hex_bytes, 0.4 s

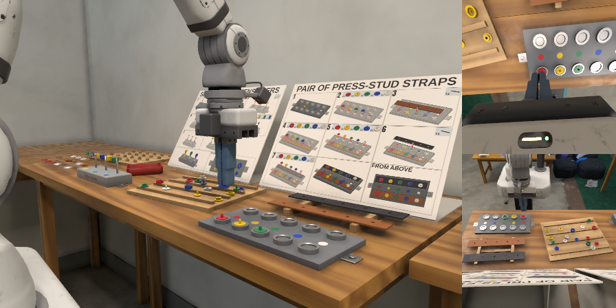R -11 127 631, 0 100 0, 68 0 -73, 3. Camera 212, 0 13 99, 100 2 0

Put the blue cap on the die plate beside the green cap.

78FCA9882800800800FFF
